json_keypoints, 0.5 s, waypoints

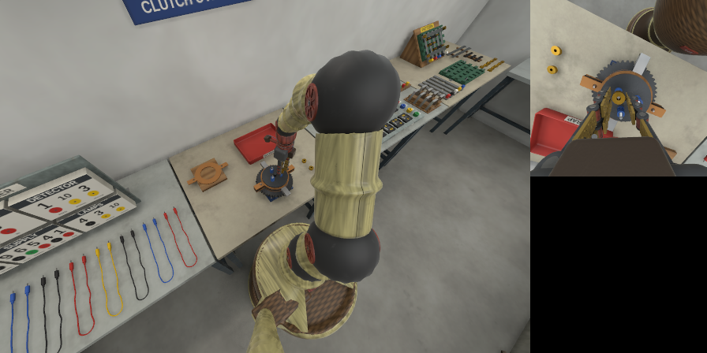R 403 -190 151, 0 0 -100, -44 90 0, 30. Camera 33 151 880, 44 -29 -85, -55 -83 0
{"arm": {"points": [403.9, -190.0, 271.5, 414.4, -212.1, 151.4, 392.3, -167.3, 151.6]}}

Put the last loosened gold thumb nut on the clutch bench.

{"arm": {"points": [404.3, -190.2, 271.0, 402.4, -215.3, 151.1, 403.6, -165.3, 151.0]}}
